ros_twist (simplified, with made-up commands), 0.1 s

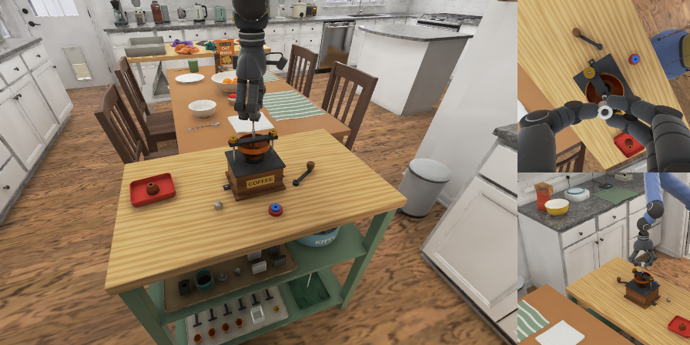R 763 -19 240, 0 -1 -100, -95 32 0, 10, tips 0 -18 158, 15 13 160, -15 14 160. Base. Head -3 38. Camera 142 -7 525, 79 -3 -62, -4 -100 0

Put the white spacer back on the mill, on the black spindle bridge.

twist: {linear: {x: 0.003, y: 0.004, z: -0.012}, angular: {x: 0.00, y: 0.00, z: 0.00}}
gripper: {position: 0.000}
thumb: {thumb_x: 0.000, thumb_y: 0.000, thumb_z: 0.000}
index: {index_x: 0.000, index_y: 0.000, index_z: 0.000}
middle: {middle_x: 0.000, middle_y: 0.000, middle_z: 0.000}
cmd_vel: {linear: {x: 0.000, y: 0.000}, angular: {z: 0.00}}
head: {pan: 0.00, tilt: 0.00}
